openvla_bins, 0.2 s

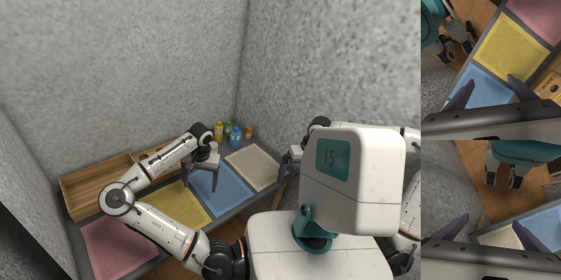R 336 155 938, -4 75 66, -100 0 -7, 128. L -39 175 924, -4 75 66, -98 -16 13, 97. Base. Camera 1666, 4 -75 -66

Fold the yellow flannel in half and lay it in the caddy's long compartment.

128 128 128 128 128 128 255 114 137 129 127 147 144 173 128 128 128
